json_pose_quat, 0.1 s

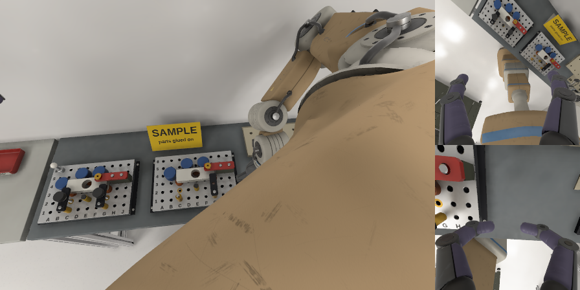R 115 -313 73, -1 0 -100, -65 -76 0, 38, tips 0 -27 130, 0 27 130. L 402 76 527, 0 0 -100, 0 -100 0, 126, tips 0 75 146, 0 -74 147. Base. Head -49 60. Camera 59 -53 723, 33 -37 -87, -75 -66 0
{"right": {"position": [0.115, -0.313, 0.073], "rotation": [0.002, 0.937, -0.349, -0.002], "gripper": 0.038, "thumb": [0.000, -0.027, 0.130], "index": [0.000, 0.027, 0.130]}, "left": {"position": [0.402, 0.076, 0.527], "rotation": [0.001, -1.000, 0.000, 0.002], "gripper": 0.126, "thumb": [0.000, 0.075, 0.146], "index": [0.000, -0.074, 0.147]}, "base": [0.000, 0.000, 0.000], "head": [-0.852, 1.049]}

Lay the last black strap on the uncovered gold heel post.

{"right": {"position": [0.068, -0.353, 0.067], "rotation": [-0.001, 0.941, -0.338, -0.003], "index": [0.000, 0.027, 0.131]}, "left": {"rotation": [0.001, -1.000, 0.000, 0.001]}}
